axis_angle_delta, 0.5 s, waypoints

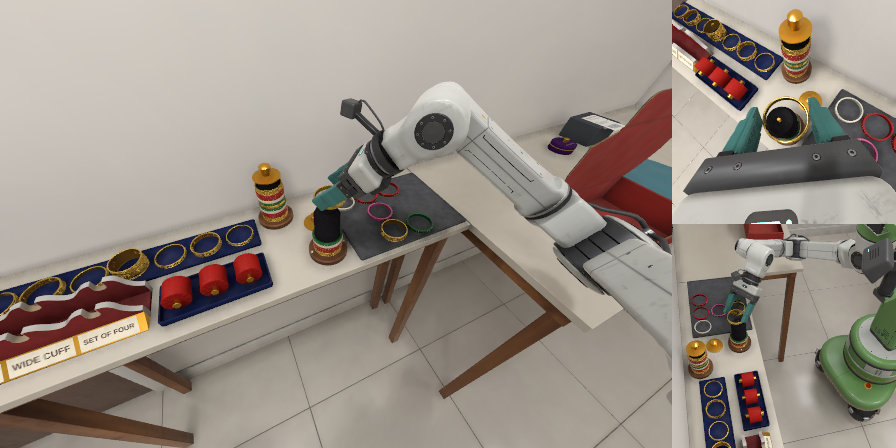R 806 -93 1072, 62 34 -71, 48 -88 0, 66. Base. Camera 504 143 1372, 53 -45 -72, -64 -77 0

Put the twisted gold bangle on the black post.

position: -0.2 1.2 -1.2; rotation: 0.75 0.13 0.64 0.2; gripper: 6.2
base: 0.0 0.0 0.0
